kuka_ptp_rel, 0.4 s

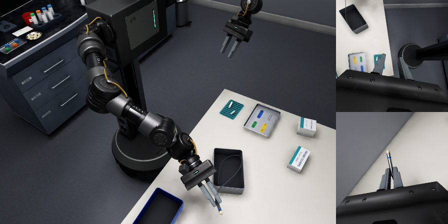R joints 94 37 -124 63 -14 -33 -25, 836 -465 164, 88 -28 -38, -44 -80 -41, 9. L joints 125 20 -120 88 -38 49 73, 555 61 317, -14 -51 -85, -96 26 0, 35. Torso joints 750. Camera 979 -813 966, -46 51 -73, 78 62 -6

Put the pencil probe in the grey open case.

R: PTP_REL {A1 1.35, A2 2.91, A3 1.21, A4 0.41, A5 -13.57, A6 5.58, A7 7.33}
R: GRIP(0.0)
L: PTP_REL {A1 0.19, A2 0.05, A3 -0.02, A4 -0.17, A5 -0.08, A6 0.33, A7 -0.07}
SET_torso({t1 -2.3})
